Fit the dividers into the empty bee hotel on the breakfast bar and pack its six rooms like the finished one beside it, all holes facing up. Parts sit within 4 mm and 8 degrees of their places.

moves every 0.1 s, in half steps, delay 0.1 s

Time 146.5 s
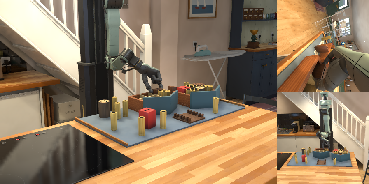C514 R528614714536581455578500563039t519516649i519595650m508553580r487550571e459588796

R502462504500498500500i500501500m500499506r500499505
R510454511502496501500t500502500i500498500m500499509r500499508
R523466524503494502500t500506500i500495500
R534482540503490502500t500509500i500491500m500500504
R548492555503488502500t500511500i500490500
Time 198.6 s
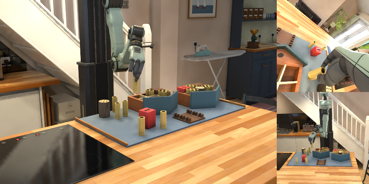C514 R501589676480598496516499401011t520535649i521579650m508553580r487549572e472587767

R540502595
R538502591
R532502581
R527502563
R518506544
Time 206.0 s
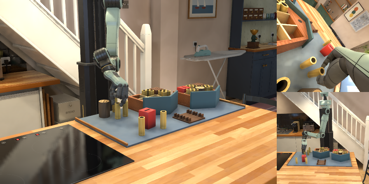C514 R475618650488598483581500442018t519530648i520583650m508552589r487548580e461585756

R500502500
Rt500501500i500498500
Rt500504500i501495500
Rt500504500i501495500
Rt500504500i501495500
Rt500504500i500495500
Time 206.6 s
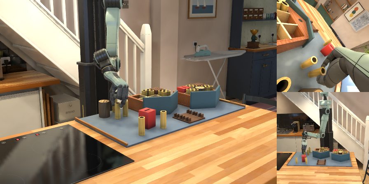C514 R475618650488598483581500442014t520533649i521579650m508553590r487548580e461585756

Rt500501500i500498500
Rt500504499i500495499m500500497r500500497
Rm500499496r500500496
R500498500t501507499i501493499
R500488500m500500496r500500496
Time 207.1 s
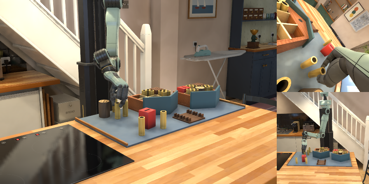C514 R475618650488598483581500442012t519534649i521577651m508552586r487548576e461585756

R500474500m500500496
R500452500i501494498m500500496r500501497
R500430500
R502416504500494500500m500501498r500501498
R508414510500488500500
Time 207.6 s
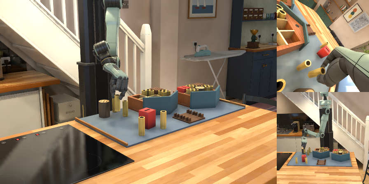C514 R476603651488598482583500444012t519534649i521577650m508552581r487549572e460583751

R522424525503486499500
R537440544503484499500
R550464559502480501500
R559484572502478501500
R565496578501478498500
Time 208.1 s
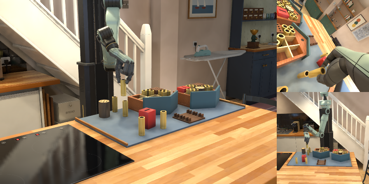C514 R486589663491598481591500458012t519534649i521577650m509553580r487550571e462583751

R567500581501476498500
R569502582503474499500
R569502582503476499500
R569502582501478498500
R566502580501478498500
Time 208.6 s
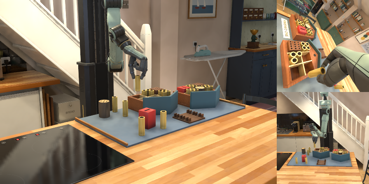C514 R505589686495598479598500479012t519534649i521577650m509553580r487550571e466587764

R553502566503482499500
R541504548503488499500
R525510527501492498500
R512512512
R504510505501498498500
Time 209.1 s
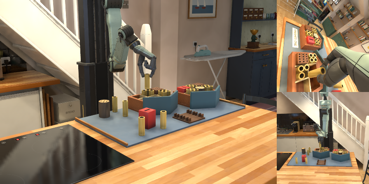C514 R515590697498598479599500489012t519534649i521577650m509553580r487550571e467588771

R502506504
hold
hold
hold
R500508500501500503500
R500516500
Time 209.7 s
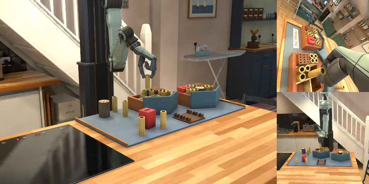C514 R515591697498598479599500490012t519534649i521577650m509553580r487550571e467588772

R500524500501500503500
R500528500
R501530503
R500530504
R500528504
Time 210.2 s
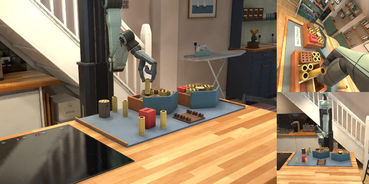C514 R515600698496598480599502490012t519534649i521577650m509553580r487550571e466589776

R501524503
R500520500
R500514500
R500508500
R500504500
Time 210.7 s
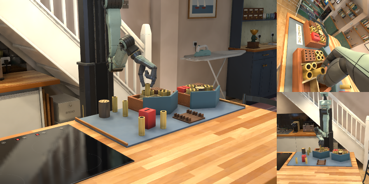C514 R515604698496598480599502490012t519534649i521577650m509553580r487550571e465589779

R500502500
hold
hold
R500510500
R500524500
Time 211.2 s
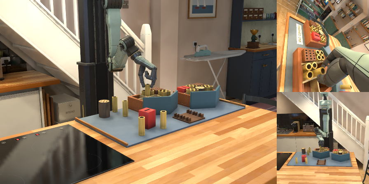C514 R515606698496598480599502490012t519534649i521577650m509553580r487550571e465589780

R500534500
R500538500
R500532500
R500524500
R500514500
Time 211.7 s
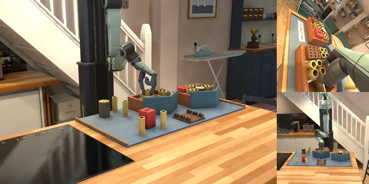C514 R515614698496598480599502490012t519534649i521577650m509553580r487550571e463589784

R499508502
Rt501505499i500496499
Rt502505499m500500501r500500501
hold
hold
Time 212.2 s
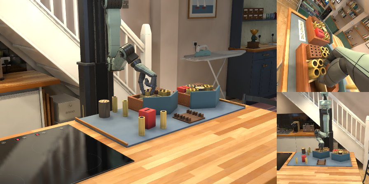C514 R515615698496598480599502490012t519534649i520577650m509553581r487550572e463589784

Rt501503500i500498500
Rt499500500i500499500m500500499r500500499
Rt500499500i500501500
Rt500499500
Rt501499500i500501500
Rt501498500i500501500
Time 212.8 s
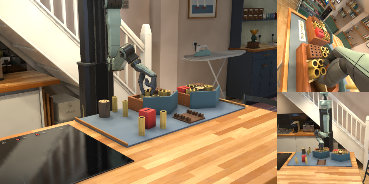C514 R515615698496598480599502490014t518532649i520579650m509553580r487550571e463589784

Rt501497500i500503500
Rt501497500
Rt500498500i499503500
Ri500501500
R501494498t500501500
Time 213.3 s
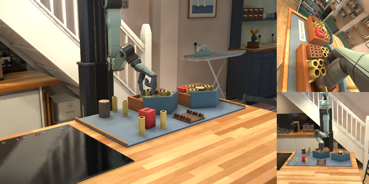C514 R515615698496598480599502490020t519529649i520582651m509553580r487550571e463589784

R500482500i500499500
R500472500500502500500m500500502r500500502
R499466497500508500500r500499503
R501466491503514499500t500498500i500502500m500499504r500499504
R499472486503518499500t500495500i499506500m499499506r500499505
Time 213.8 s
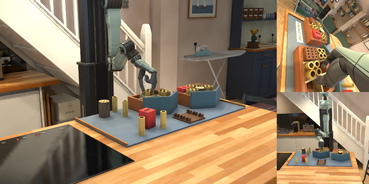C514 R515607697495598481598502482020t519529649i520583651m509552584r487549575e464589781

R499482478502520501500t500491499i499509499m499500506r500500504
R501490472500520500500t500490499i499510499m500500503r500500503
R499496467501522498500t500489500i500511500m500500502r500500502
R498500461503526499500t500489500i500511500
R497500456503532499500
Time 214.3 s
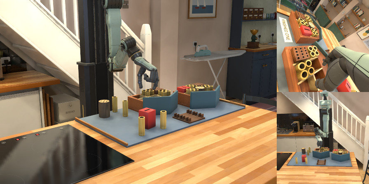C514 R515605689492598484593502463041t519515649i519598650m508552589r487548579e466589776

R499500452501536498500
R499498452501536498500
R498498454502536497500
R497500456502536497500
R497500456501536498500
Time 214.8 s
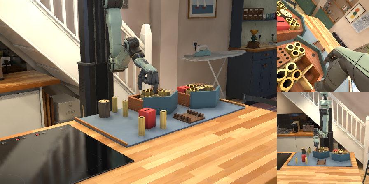C514 R514605676490599490575501434047t519511648i519602650m508552589r487548579e468588770

R497500456501536498500
R498500457499536497500
R497500458499536497500
R497498458501536498500
R497500458501536498500
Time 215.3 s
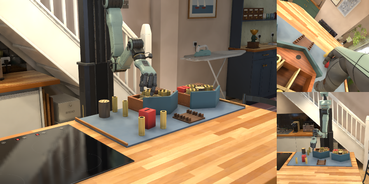C514 R513605663490599497544502410047t519511648i519602650m508552589r487548579e472586762

R498500457499536497500
R497498456499536497500
R497498458499536497500
R497500458499534497500
R497500458499534497500
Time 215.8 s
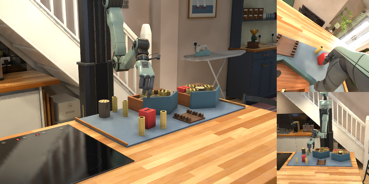C514 R512605653492600500514501401047t519511648i519602650m508552589r487548579e477583754

R496498457498536496500
R496498457498536496500
R497500456499536497500
R497500456498536499500
R497500456498536499500
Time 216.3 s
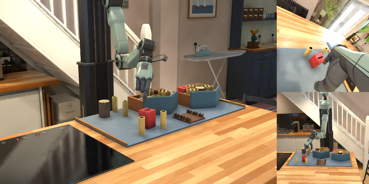C514 R511605639496600502476501403047t519511648i519602650m508552589r487548579e482578743

R497500456498536496500
R498498454497536498500
R497498451497536498500
R498498454497532498500
R497500463498526499500
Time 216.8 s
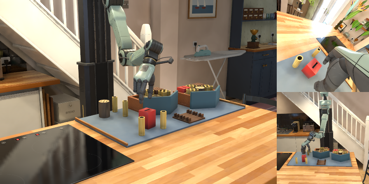C514 R511605627499600501448500415047t519511648i519602650m508552589r487548579e488569731

R497502470498520499500
R498506477498516499500
R498510485498514499500
R500512493498510499500
R500508496498506499500
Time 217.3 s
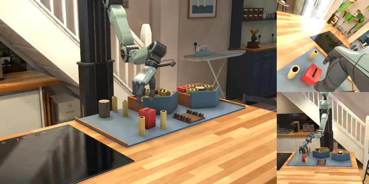C514 R510608622500600500435500424047t519511648i519602650m508552589r487548579e491564725

R501504498
R500502500
hold
hold
hold
R503508499500502500500t500504500i500496500
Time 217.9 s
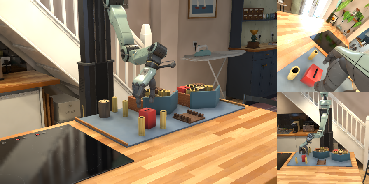C514 R510608621500600500434500425047t519511648i519602650m508552589r487548579e491564725

R504516498t501506500
R505524496t500503500i500499500
R505528496t500501500i500499500
R505528496t500499500
R504524498
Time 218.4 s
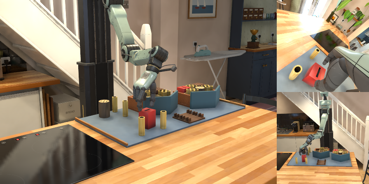C514 R511614621500600500434500425041t519515648i519598650m508552589r487548579e492563724

R504520498
R504516498
hold
R500502500
Rt500502500i500498500
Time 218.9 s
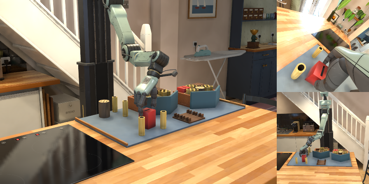C514 R512618620500600500434500425041t520515648i519597650m508552589r487548579e492563724

Rt500505500i500495500
Ri500495500
Rt500504500i500495500
Rt500499500i500495500
Rt500501500i500498500
Rt500506500i501495500m500500497r500500497
Rm500500496r500500496
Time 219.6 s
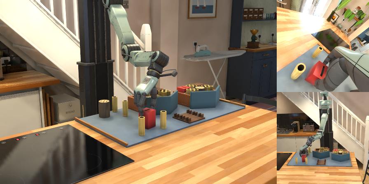C514 R512618620500600500434500425035t519518649i519592650m508552588r487548579e492563724

R500498500t501508499i501494499
R500490500i501493499m500500496r500500497
R500476500500498500500m500500496r500500497
R500454500500492500500m500500496r500500497
R500436504500484500500m500500496r500501497
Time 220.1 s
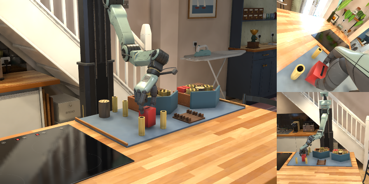C514 R512613620500600500436500423034t520519648i520592650m508552582r487549573e492563724

R498424515500474500500
R496420526500466500500m500501498r500501498
R495428539500464500500
R495442551502464501500m500501499r500501498
R491458560502464501500
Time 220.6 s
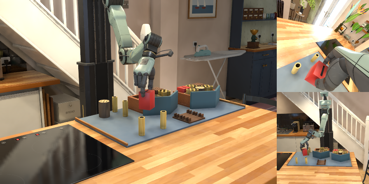C514 R511592630500600499465499406034t520519648i520592650m508553578r487550570e487570731

R490472566502464501500
R491484572502464501500
R491492572501464498500
R492498570501466498500
R492502570503466499500
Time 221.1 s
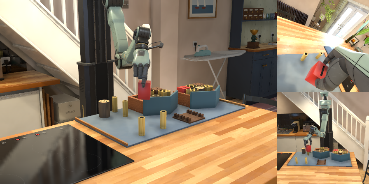C514 R509589648500600499495499400034t520519648i520592650m508553578r487551569e479579745

R490502569503464499500
R489502571502464501500
R491500572502464501500
R492500575503464499500
R491502576503464499500
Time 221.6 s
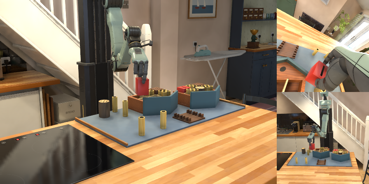C514 R506589670500600499532499405034t520519648i520592650m508553578r487551569e472585759

R491502576503464499500
R491502576503466499500
R491502576503468499500
R491502567503472499500
R494504552503480499500
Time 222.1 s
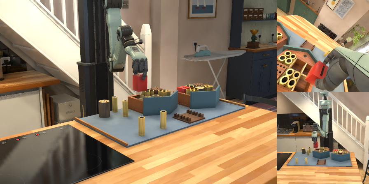C514 R504589688500600499557499418034t520519648i520592650m508553578r487551569e466588773

R496510530503486499500
R499514513502492501500
R500510504502496501500
R501506503
hold
